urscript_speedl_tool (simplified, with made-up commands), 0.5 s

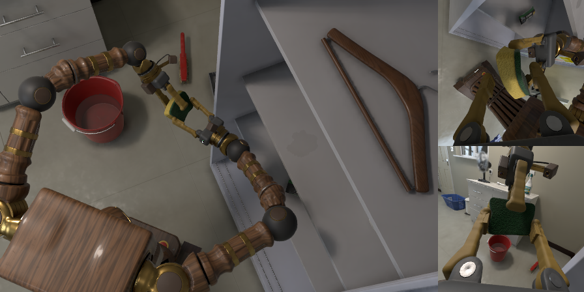R -52 1393 621, -80 -3 60, 60 7 80, 74. L -85 1385 645, 54 73 -41, 63 -68 -38, 68. Camera 2291, 4 94 34, 100 -4 0

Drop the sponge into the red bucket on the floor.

right: speedl(in_tool([0.000, 0.000, 0.000, 0.00, 0.00, 0.00]), a=5)
right: rq_move(69)
left: speedl(in_tool([0.001, 0.000, 0.002, -0.01, 0.00, 0.01]), a=5)
left: rq_move(183)
